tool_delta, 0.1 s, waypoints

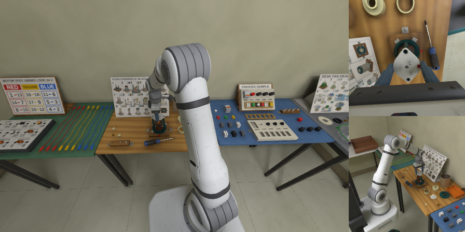R -106 563 564, 0 100 0, 3 0 -100, 62. Base. Camera 710, 0 71 71, 100 0 0

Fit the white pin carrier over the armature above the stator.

R500500512500500501490 B500500500
